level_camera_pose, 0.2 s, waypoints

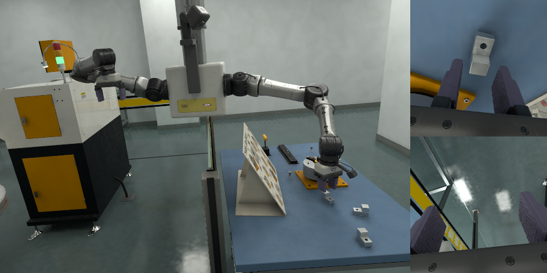R -429 165 1210, 0 100 0, -99 0 14, 94. L 444 564 991, -1 100 1, -95 0 -31, 40. Base. Camera 628, -3 30 95, 100 9 0
R393541553500600500401500514094 L611641498499600501405500469040 B500500500

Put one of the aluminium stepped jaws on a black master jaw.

L611645496500600500404500471040
